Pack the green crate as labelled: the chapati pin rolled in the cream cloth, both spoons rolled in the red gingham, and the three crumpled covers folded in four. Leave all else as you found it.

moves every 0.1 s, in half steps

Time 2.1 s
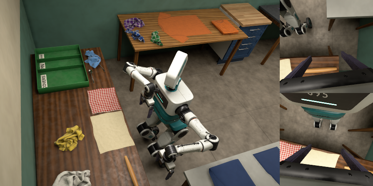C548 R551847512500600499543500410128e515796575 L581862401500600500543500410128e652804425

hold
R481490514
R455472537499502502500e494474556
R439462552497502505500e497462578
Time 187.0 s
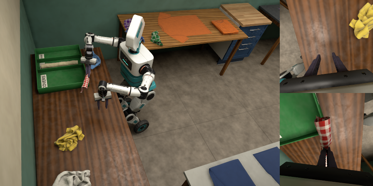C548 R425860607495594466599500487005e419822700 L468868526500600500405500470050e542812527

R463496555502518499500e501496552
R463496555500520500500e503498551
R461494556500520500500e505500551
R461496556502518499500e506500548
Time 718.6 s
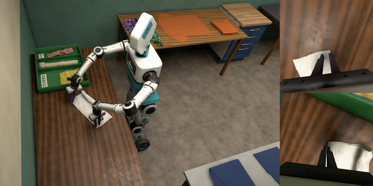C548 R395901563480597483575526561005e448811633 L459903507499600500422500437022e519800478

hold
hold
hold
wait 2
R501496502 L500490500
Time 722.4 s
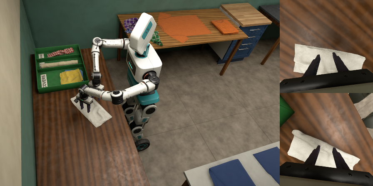C548 R449889566496600492588500452054e444793641 L431889534500600501412500548054e496800501

R513512481498534501500e506496477 L487514519498534501500
R511512482498534501500 L489512518499532502500
R511512480498534501500 L489512518501532502500
R509512481498530501500 L491512517500530500500
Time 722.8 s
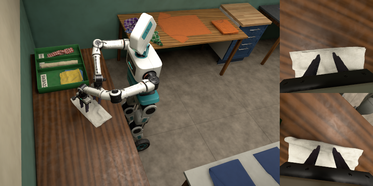C548 R451892562493599492572499431054e446794636 L428892538500600500427500569054e493803505

R503508489500518500500 L495508512500520500500
R501502498500506500500
L500500500
hold
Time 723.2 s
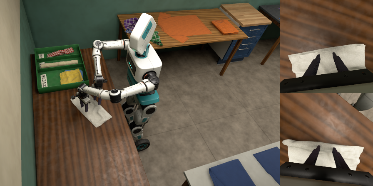C548 R452892561493599493569499427054e446795634 L428893539500600500432500573054e493804507

R498504501 L500504500
R494520495 L499522498
R493536492 L499538498e497516509
R496536493 L500538500
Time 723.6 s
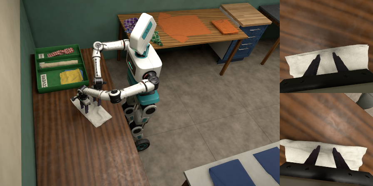C548 R451898560493599493569499427054e447798633 L428898539500600500431500573054e492806508

R499524496 L500526500
R500516500 L500518500
R500510500 L499510498
R500510500 L500508500
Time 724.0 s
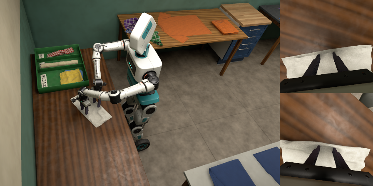C548 R450901560493599492569499427054e447800632 L428902539500600500431500573054e492808509

R501510502 L500508500
R501510502 L500510500
R501510502 L500508500
L500508500
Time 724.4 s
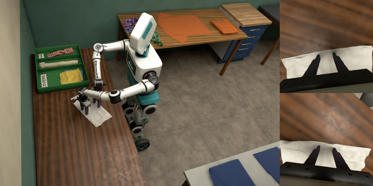C548 R450902560493599492569499427054e447801632 L428903539500600500431500573054e492809509

hold
hold
R501508502500500500494 L500508500500500500494
hold
hold
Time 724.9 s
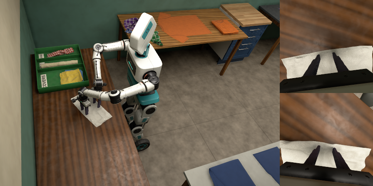C548 R450902560492599492569500427048e447801631 L428903539500600500431500573054e492809510

hold
hold
hold
R501508502502500499496 L500508500502500499496
hold
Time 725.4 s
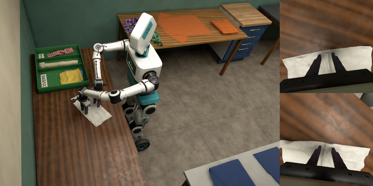C548 R450902560492599493569500427044e447801631 L428903539500600500431500573045e492809510

hold
hold
R500508500500500500495 L500508500500500500494
hold
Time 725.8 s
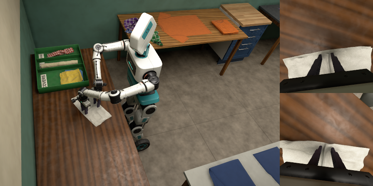C548 R451902560492599493569500427040e447801631 L428903539500600500431500573039e492809510

hold
hold
R499508502500500500495 L500508500502500499496
hold
hold
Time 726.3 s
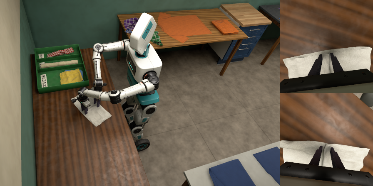C548 R451902560492599492569500427035e447801631 L428903539500600500431500573035e492809510

hold
R499508502500500500495 L500508500500500500495
hold
hold
hold
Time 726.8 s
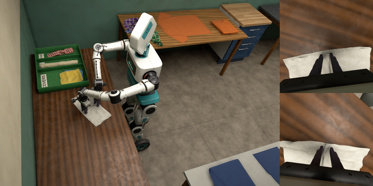C548 R450902560492599492569500427030e447801631 L428903539500600500431500573030e492809510

R501508502502500499496 L501508502502502499496
hold
L502508499
hold
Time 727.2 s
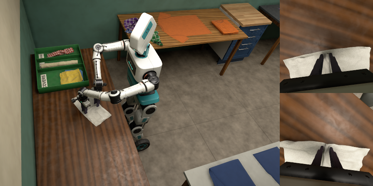C548 R451902560492599493568500427026e447801631 L428903539500600500432499573026e492809509

R500508500499500498495 L500508500500500500495
hold
R501508502500500500500
hold
